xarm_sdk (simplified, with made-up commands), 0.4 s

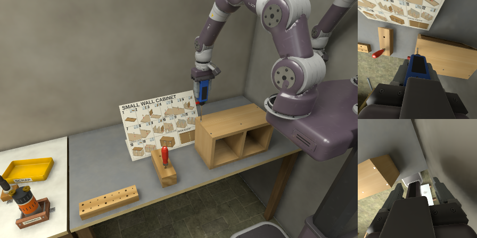R 378 -276 1178, 0 0 -100, -20 -98 0, 80. L 457 264 1167, -4 0 -100, 1 -100 -1, 46. Base. Camera -353 691 1659, 77 -29 -57, -37 -93 -2
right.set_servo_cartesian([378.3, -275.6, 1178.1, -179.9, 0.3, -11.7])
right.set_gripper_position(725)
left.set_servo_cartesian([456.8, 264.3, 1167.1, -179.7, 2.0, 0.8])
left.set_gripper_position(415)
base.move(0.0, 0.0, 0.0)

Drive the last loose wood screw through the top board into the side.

right.set_servo_cartesian([379.5, -275.0, 1178.0, -180.0, 0.4, -11.7])
left.set_servo_cartesian([454.6, 263.6, 1152.3, -180.3, 2.3, 0.1])
left.set_gripper_position(330)
base.move(0.0, 0.2, 0.0)
